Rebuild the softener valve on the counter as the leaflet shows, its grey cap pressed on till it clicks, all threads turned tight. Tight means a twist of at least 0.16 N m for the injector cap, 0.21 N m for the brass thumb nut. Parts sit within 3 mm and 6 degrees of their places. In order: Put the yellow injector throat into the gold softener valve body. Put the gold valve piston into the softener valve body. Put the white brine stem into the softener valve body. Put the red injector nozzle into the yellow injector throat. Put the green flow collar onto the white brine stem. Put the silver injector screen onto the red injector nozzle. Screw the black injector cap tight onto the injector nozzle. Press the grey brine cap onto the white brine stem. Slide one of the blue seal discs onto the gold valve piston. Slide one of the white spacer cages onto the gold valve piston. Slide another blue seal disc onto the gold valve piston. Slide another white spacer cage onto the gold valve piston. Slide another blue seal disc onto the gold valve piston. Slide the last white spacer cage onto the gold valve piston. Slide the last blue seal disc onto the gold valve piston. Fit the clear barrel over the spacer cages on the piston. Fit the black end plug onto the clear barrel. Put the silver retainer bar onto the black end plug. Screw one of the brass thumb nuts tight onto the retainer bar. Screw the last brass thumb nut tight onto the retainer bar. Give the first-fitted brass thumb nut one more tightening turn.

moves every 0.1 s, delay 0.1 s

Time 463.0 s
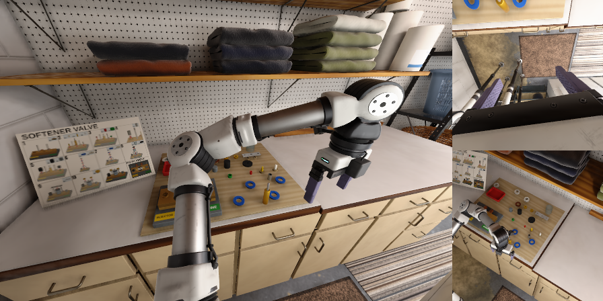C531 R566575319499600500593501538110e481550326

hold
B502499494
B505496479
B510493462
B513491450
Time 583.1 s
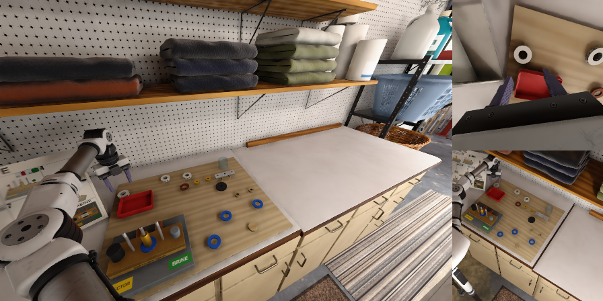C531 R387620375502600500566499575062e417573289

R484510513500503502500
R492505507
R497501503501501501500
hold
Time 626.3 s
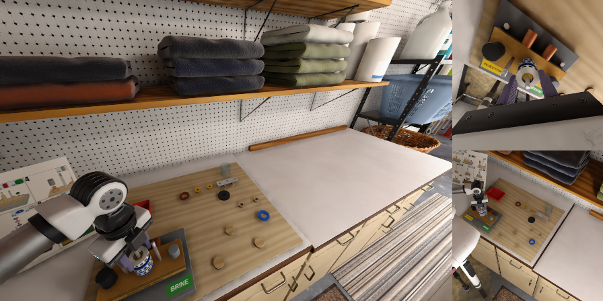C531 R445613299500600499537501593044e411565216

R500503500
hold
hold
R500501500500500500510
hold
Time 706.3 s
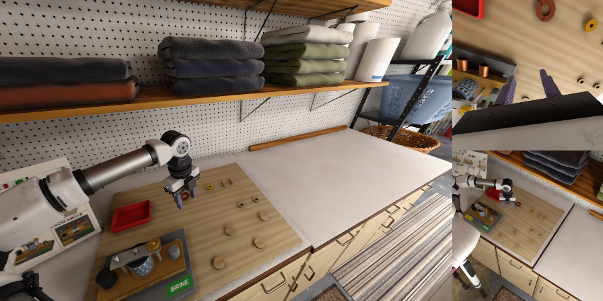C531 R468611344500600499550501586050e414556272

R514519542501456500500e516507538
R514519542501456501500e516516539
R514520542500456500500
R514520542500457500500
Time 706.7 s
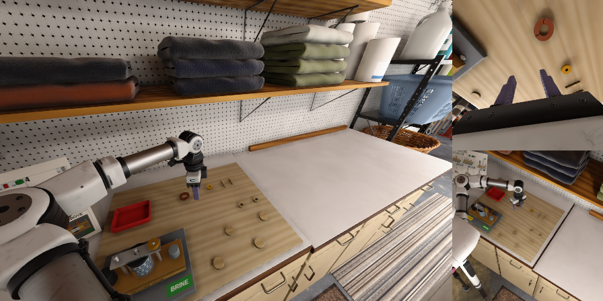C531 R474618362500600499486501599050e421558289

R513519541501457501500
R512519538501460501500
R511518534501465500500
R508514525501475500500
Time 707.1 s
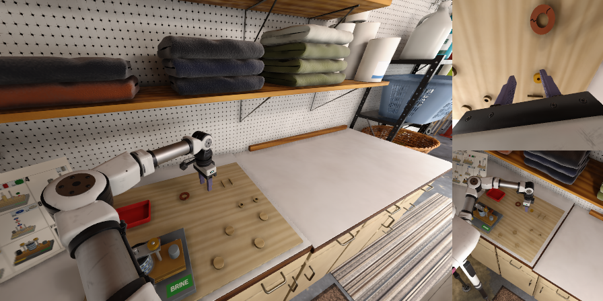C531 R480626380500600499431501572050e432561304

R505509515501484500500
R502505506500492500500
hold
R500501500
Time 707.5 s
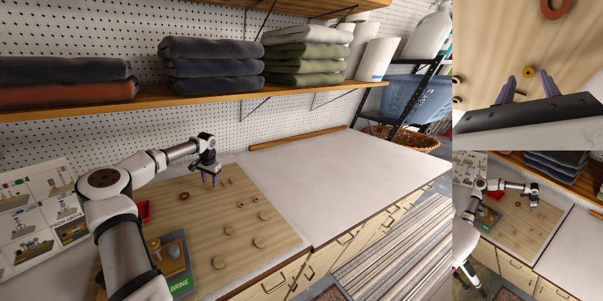C531 R482630387500600499414501550050e437563310

hold
hold
R500506500
R500512500
R500515500
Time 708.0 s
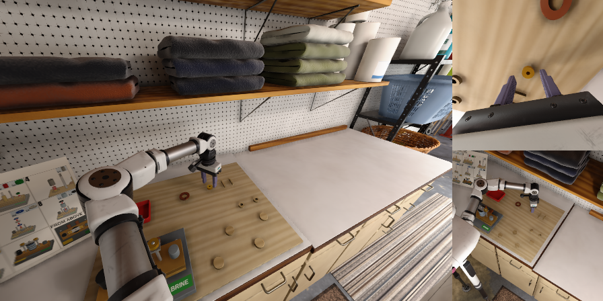C531 R482631387500600499414501550050e437564310

R501514500
R501509500501500500500
hold
hold
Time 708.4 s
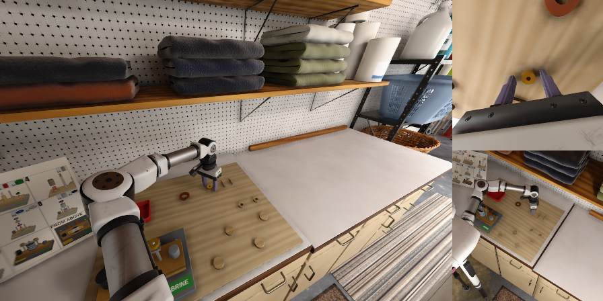C531 R483637387500600499414500550050e437566310

hold
R500500500500500500463
hold
hold
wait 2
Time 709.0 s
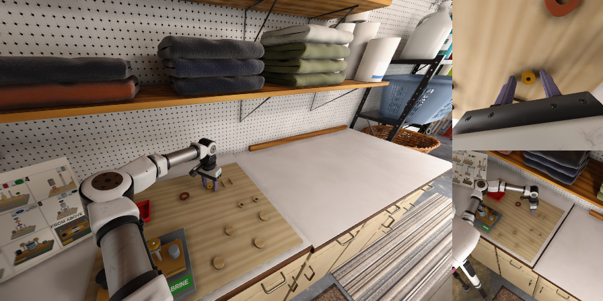C531 R482637387500600500414500550043e436566310

hold
hold
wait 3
R500492500
R499484498500498500500
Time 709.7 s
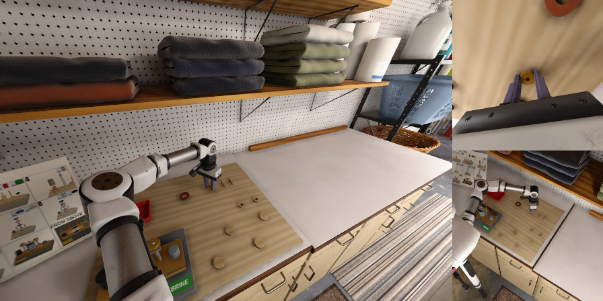C531 R482637387500600500414500550027e436566310

R493476487500487500500
R487471474500474500500
R480473463499463500500e477477466
R478478457499457500500e471489461
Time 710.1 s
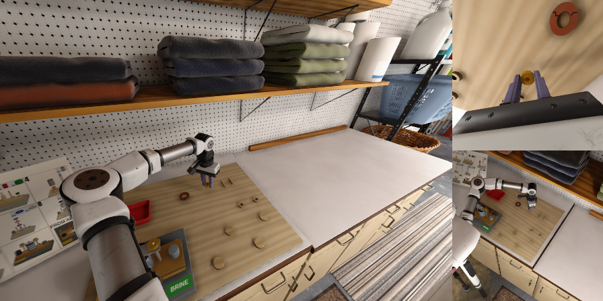C531 R480628382500600500405500533027e433559304

R477481454499455500500e469500459
R476482454499454500500e470505457
R476482454499454500500e475498454
R476483454499454500500e478498453
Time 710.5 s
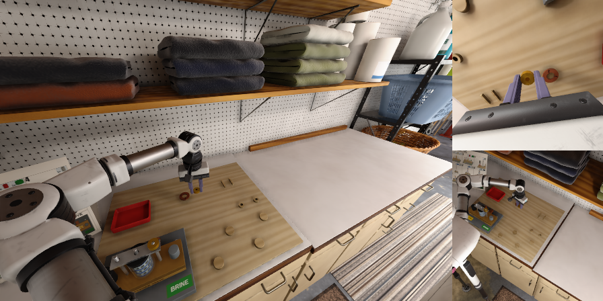C531 R470619363500600500405500468027e420557287

R476482454499454500500e481499452
R476482454499454499500e485495449
R476482454499454500500e488497449
R476481453499453500500e493494446
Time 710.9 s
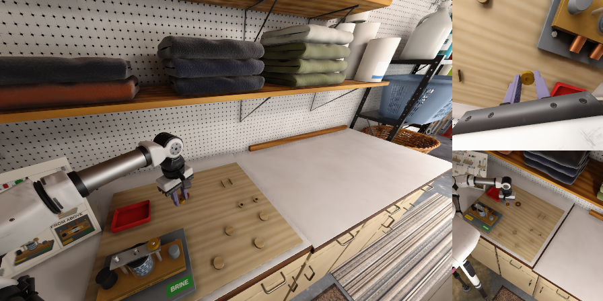C531 R458611340500600499454500411027e411555260

R476479454499453500500e499487443
R476478454499454500500e500495445
R476479453499454500500e503498444
R476480453500454500500e511490441
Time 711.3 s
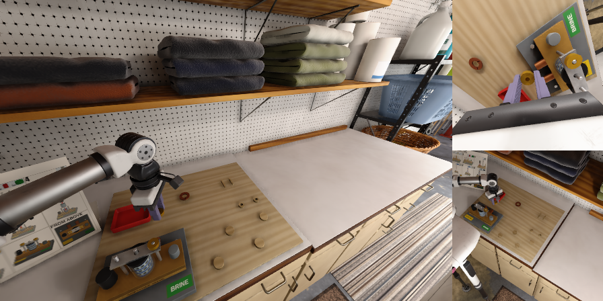C531 R449603323500600499513499401027e410553242

R476482454500454500500e517487441
R477486456499456500500e517494447
R480496463499463500500e516499456
R485505472499472500500
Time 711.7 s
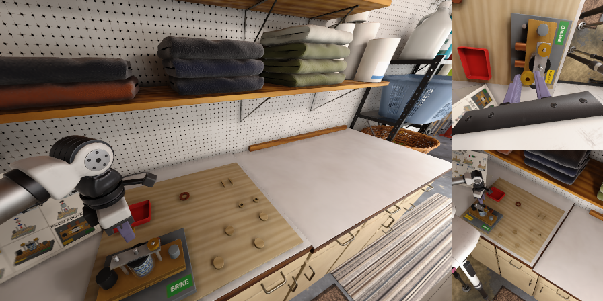C531 R439596304500600499572500431027e416549217

R492511483500483500500
R497514493500493500500
R499510499
hold
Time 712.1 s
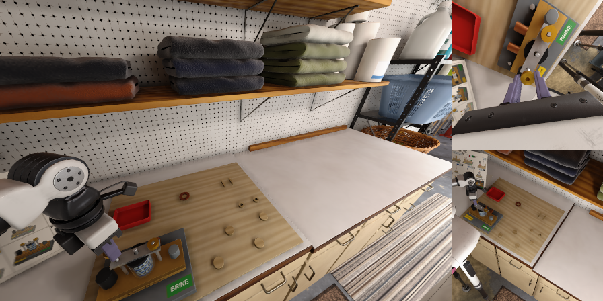C531 R435599295500600499589500454027e420550207

hold
hold
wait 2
R500502499
R500504499
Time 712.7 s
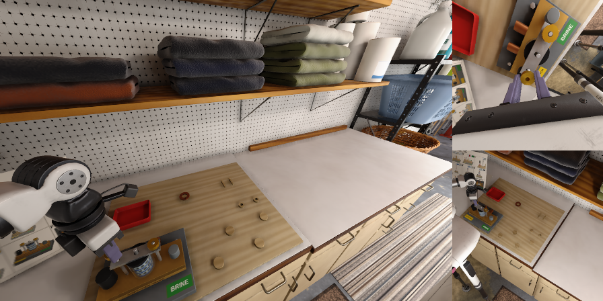C531 R435600295500600499589500454027e420550207

R500506500
R500506500
R500506500
R500506500
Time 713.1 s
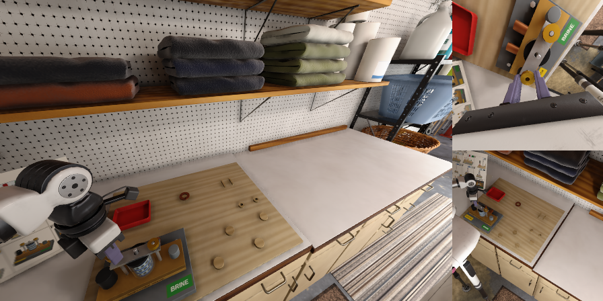C531 R435602295500600499589500454027e420551207

R500506500
R500505500
R500504500
hold
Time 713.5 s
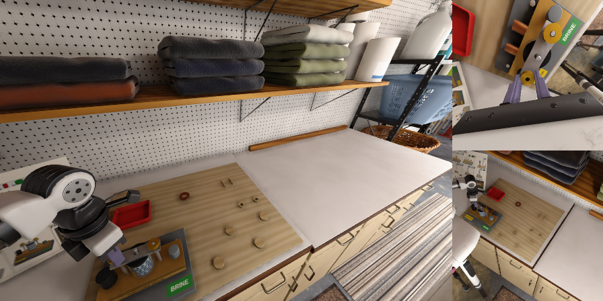C531 R435605295500600499589500454027e419552207

hold
R499501500500522499500
R499501500500544499500e487527505
R499501501500552500500
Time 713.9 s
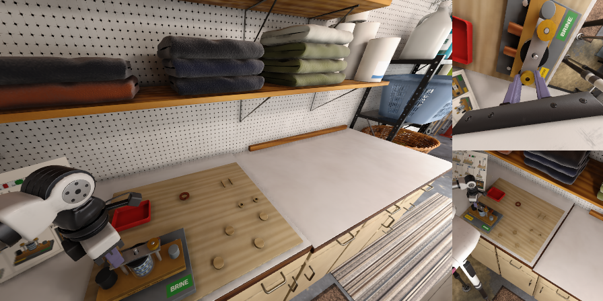C531 R435605295500600499570499428027e417557207

R499501501500553500500e491519505
R499502501500553500500e495511503
R500502500500554500500e498505501
R500502500500554500500e498505501
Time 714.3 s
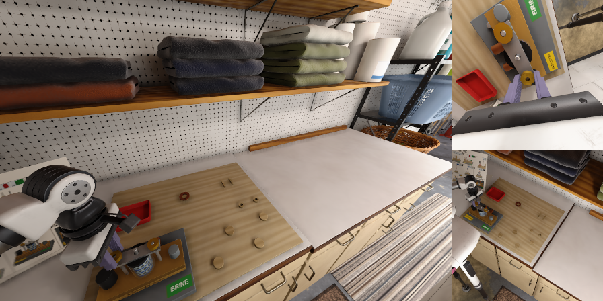C531 R435605295500600499509499400027e414562209

R500502500500553499500e500501499
R500502500500553499500e500501500
R499502500500554500500e500501499
R499502500500554500500e501498499
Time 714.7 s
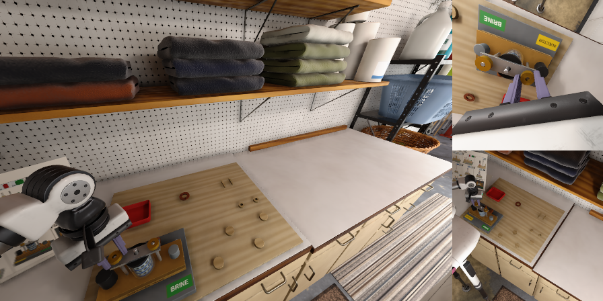C531 R435605295500600499435499424027e414563209

R499502500500553500500e500501499
R499502500500553500500e501498499
R499502500500554500500e498505500
R499502500500554500500e499503500
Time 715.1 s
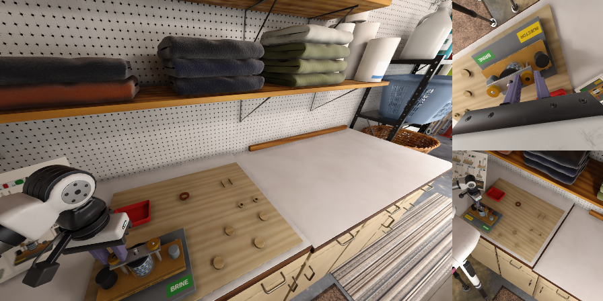C531 R435605295500600499400500493027e414562209

R499502500500554499500e499503500
R499502500500553500500e500501499
R499502500500553500500e501498499
R499502500500553500500e500501500
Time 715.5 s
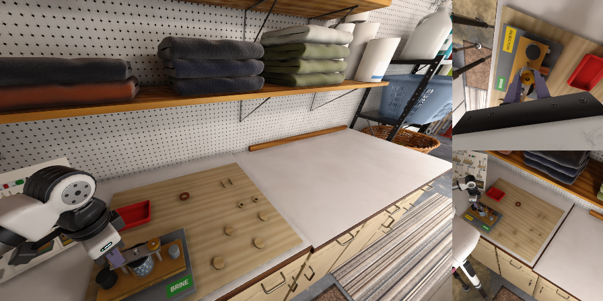C531 R435605296500600499425501566027e414563209

R499502500500554500500e501499499
R499502500500554500500e500501500
R499502500500553500500e500500499
R499502500500553500500e499503501
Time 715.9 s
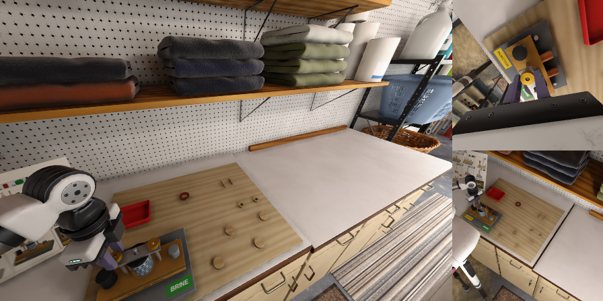C531 R435605295500600499504501600027e414563209

R499502500500554500500e499503500
R499502500500554500500e500501500
R499502501500553500500e499502500
R499502501500553500500e501497499
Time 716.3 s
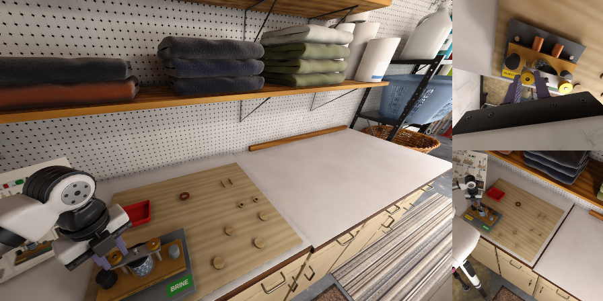C531 R435605295500600499567501574027e414563209

R499502501500554500500e498504501
R499502501500554500500
R499502501500550500500
R499502501500531500500
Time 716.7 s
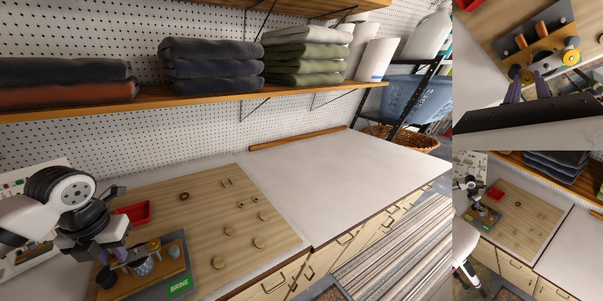C531 R435605295500600498600500496027e412569211

R499502501500512500500
hold
hold
R500500500
hold
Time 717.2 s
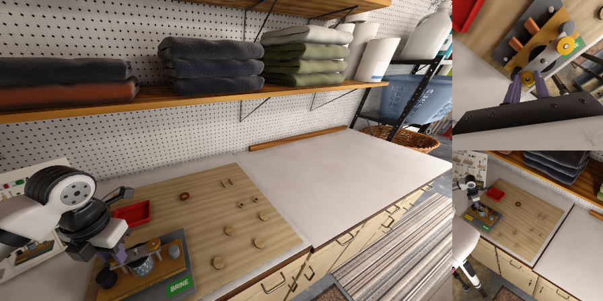C531 R435605295500600498599500486027e411571212

hold
hold
R500500500500500500510
hold
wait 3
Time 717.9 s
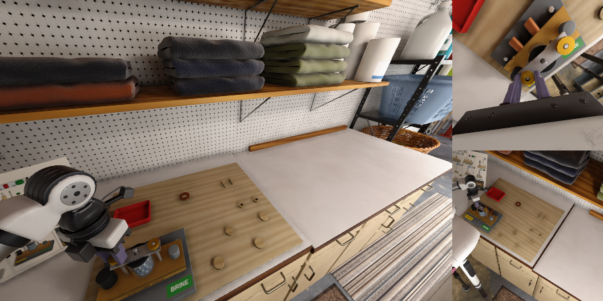C531 R435605295500600498599500486029e411571212

hold
R500500501500498500500
R499501501500481500500
R499502500500459500500
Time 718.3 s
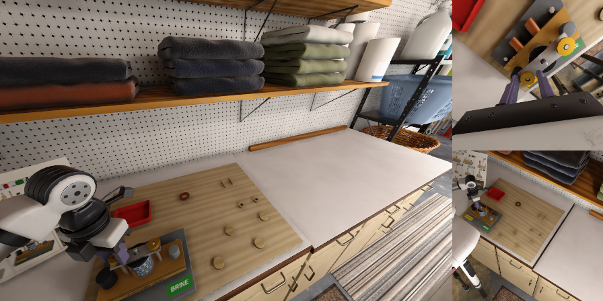C531 R435606295500600498600500497037e412569211

R500501500500447500500e510474490
R501500500500444500500
R500500500500443500500e514469492
R500500500500443500500
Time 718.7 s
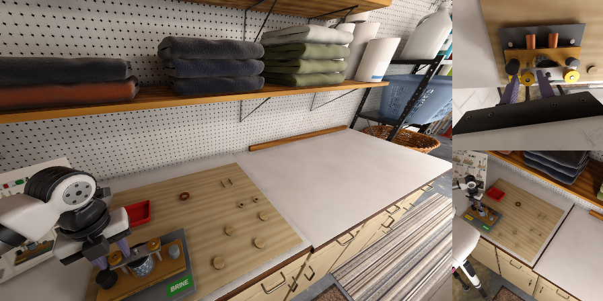C531 R435606295500600498577501563037e415561209

R500499500500444500500e507486497
R500500500500444500500e502496499
R499500500500444500500e501498499
R500500500500443500500e499502500
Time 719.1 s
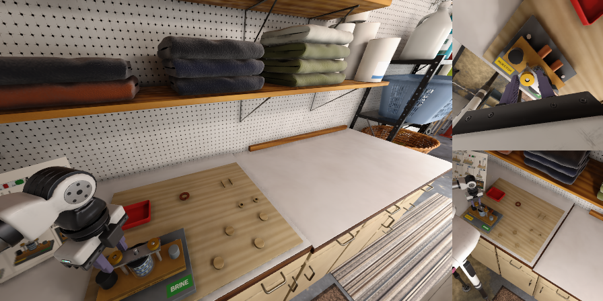C531 R435606295500600498504502600037e419553207

R501500500500443500500e498505500
R500500500500444500500e501499500
R500500500500444501500e500499500
R500500500500443501500e500500500
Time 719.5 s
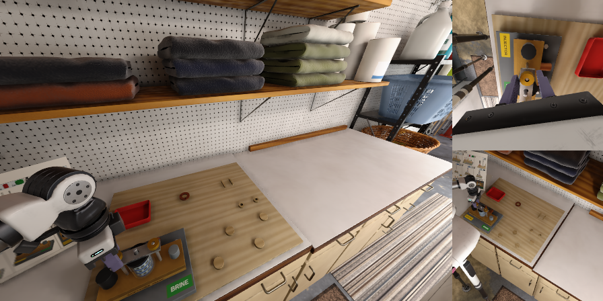C531 R435606295500600499421501561037e418553207

R500500500500443500500e500500500
R500500500500444500500e499502500
R500500500500444500500e501498500
R500500500500444500500e502497499
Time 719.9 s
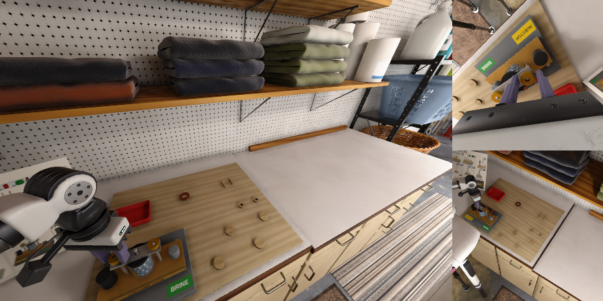C531 R435606296500600499400500491037e418553207

R500500500500443500500e499502500
R500500500500443500500e498504500
R500500500500444500500e500500500
R500500500500444500500e501499500
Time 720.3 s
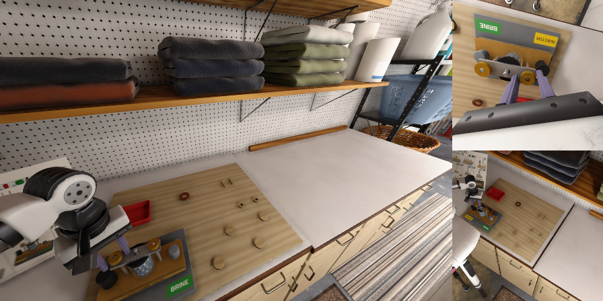C531 R435606295500600499441499420037e418554207

R500500500500443500500e501498500
R500500500500443500500e500500500
R500500500500444500500e498504501
R500500500499444500500e502495500
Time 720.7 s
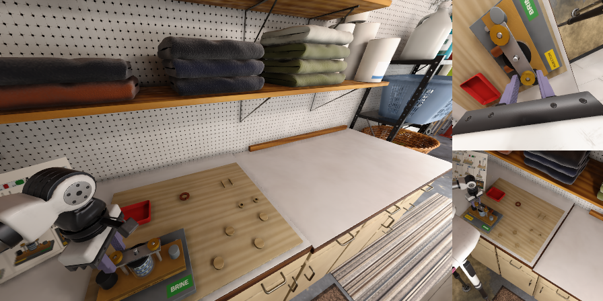C531 R435606295500600499521499402037e419553207

R500500500499443500500e505489500
R500500500500445501500e505490499
R500500500500463500500
R500500500500485500500
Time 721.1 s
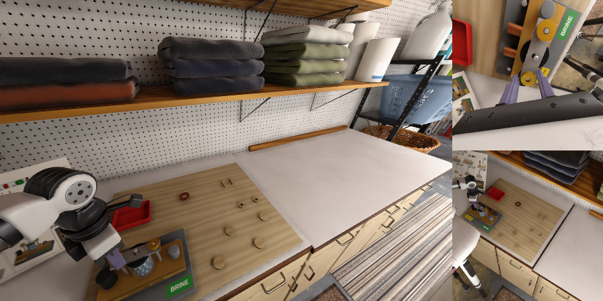C531 R435606295500600499585499447037e420550207

hold
R500500500500500500500
R500500500500500500476
hold
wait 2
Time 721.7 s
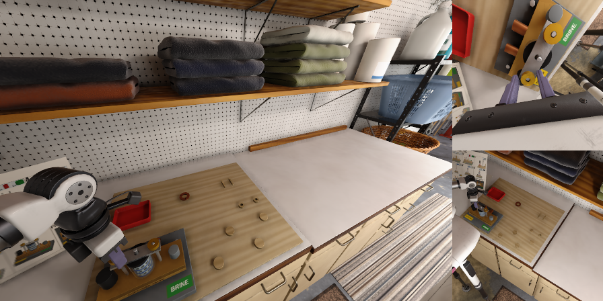C531 R435606296500600499588499453037e421549206

hold
hold
R499500500500502500500
R499500500500518500500
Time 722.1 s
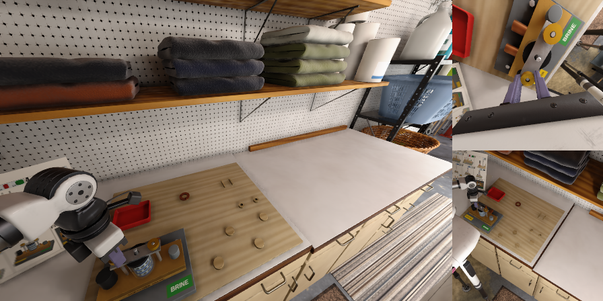C531 R435606295500600499588499453026e421549207

R499500500500538500500e488523503
R499500500500550500500
R499500500500552500500
R499500501500552500500
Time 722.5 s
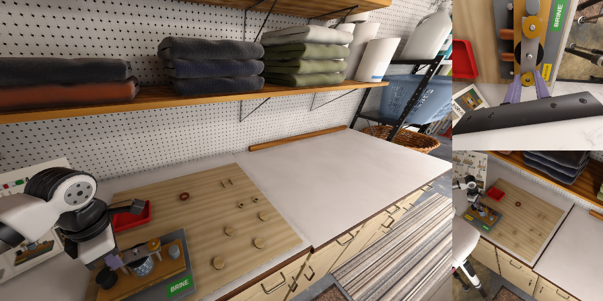C531 R435606295500600499557499418026e417557208

R499500501500553500500e494513503
R500500501500553500500e498504501
R500500501501553500500e500502500
R500500501500553499500e499502500
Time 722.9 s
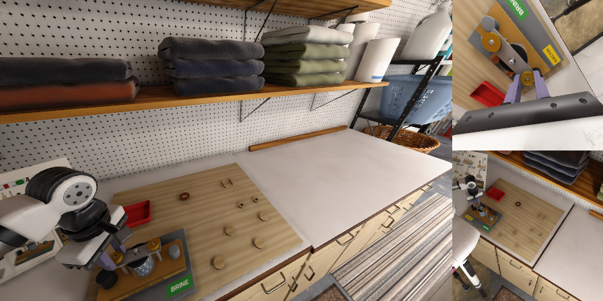C531 R435606295500600498482498402026e414563209

R500500500500552499500e499502500
R500500500501552499500e501500498
R500500500501553499500e501500499
R500500500500553499500e501498499
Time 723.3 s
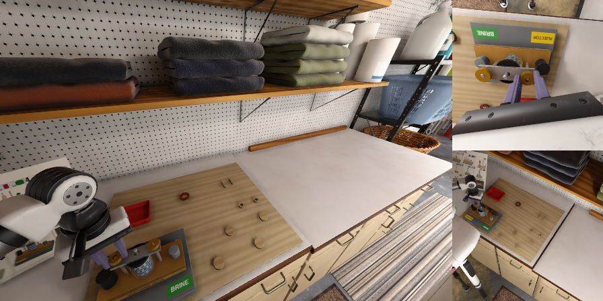C531 R435606295500600498418499443025e414563209

R500500500500553499500e500500500
R500500500500553499500e499503500
R500500500500552499500e499503501
R500500500500552499500e499503500
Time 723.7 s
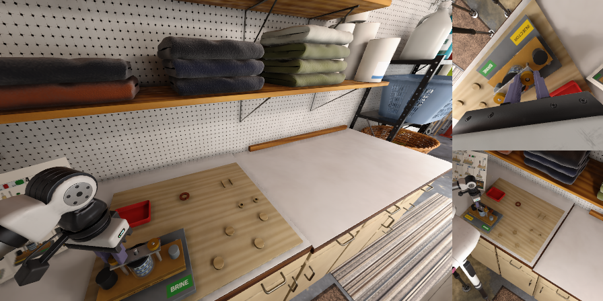C531 R435606295500600499402500519025e414563209

R499500500500553499500e501498499
R499500500500553499500e500501500
R499500500500552500500e501498500
R499500500500552500500e501497500
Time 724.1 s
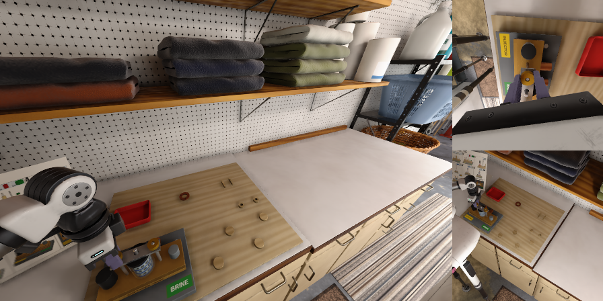C531 R435606295500600499444501583025e414563209

R499500500500553500500e500499501
R499500501500553500500e498503502
R499500501500553500500e498504502
R499500501500553500500e500499500
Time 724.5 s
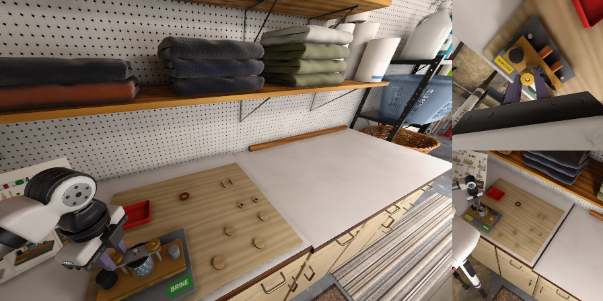C531 R435606295500600499520501598025e414564209

R499500501500552500500e500499500
R499500501500552500500e501497499
R499501501500553500500e498505502
R499501501500553500500
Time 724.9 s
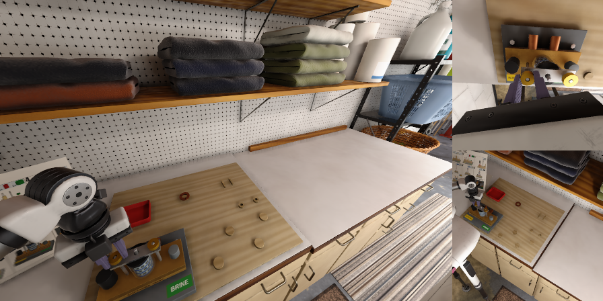C531 R435606295500600499583501555025e414563209

R499501501500551499500
R500501501500534499500
R500501501500514500500
hold
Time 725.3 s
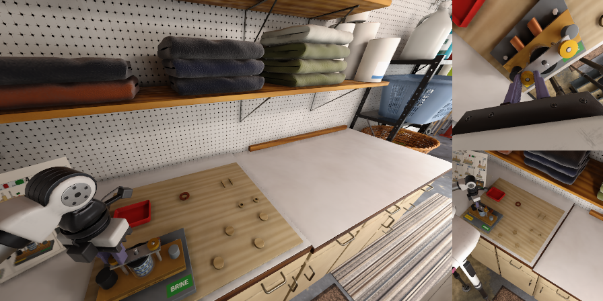C531 R435606295500600498600500490025e411571212

hold
R500500500500500500500
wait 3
R500500500500500500511
hold
hold
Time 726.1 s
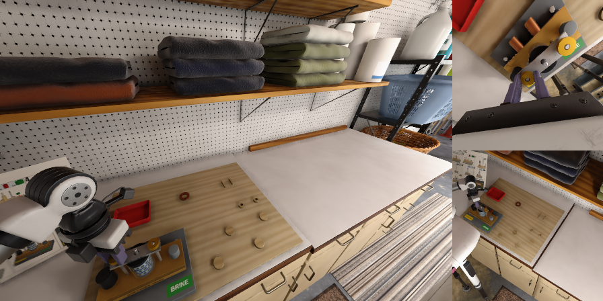C531 R435606295500600498599500487025e411572212

hold
hold
hold
hold
R500500501500485500500
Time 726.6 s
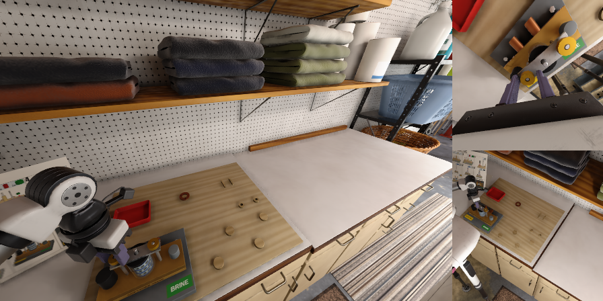C531 R435606295500600498599500487036e411572212

R500500501500462500500
R500500501500448500500e509474491
R500500500500444500500
R500500500500444500500e513470492
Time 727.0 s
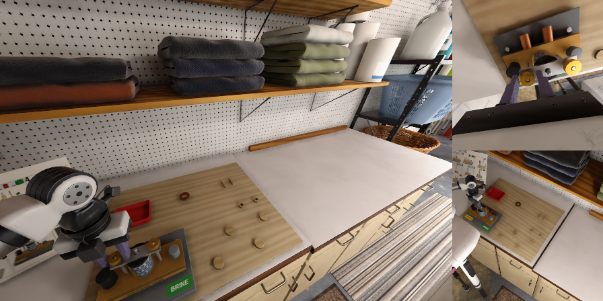C531 R435606296500600498590501543036e413565210

R500500501500444500500
R500500500500443500500e509481496
R500500500500443500500e504492497
R500500500500444500500e500500499
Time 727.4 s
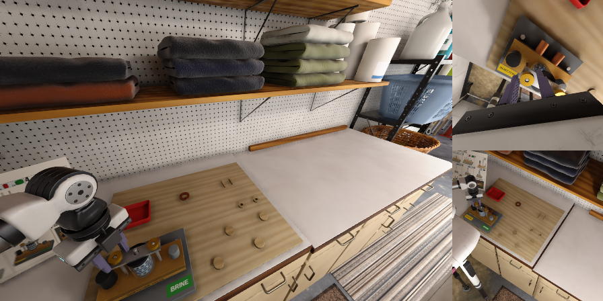C531 R435606296501600498517501599036e418553207

R500500500500444501500e500500499
R500500500500444501500e501498499
R500500500500444500500e500501499
R500500500500444500500e500500499
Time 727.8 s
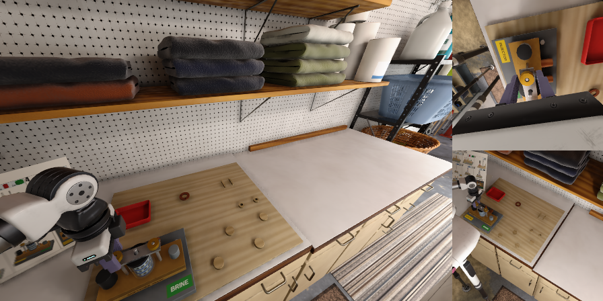C531 R435606296500600498438501578036e418553207

R500500500500444500500e501498499
R500500500500443500500e499502500
R500500500500443500500e498504500
R500500500500444500500e501499500
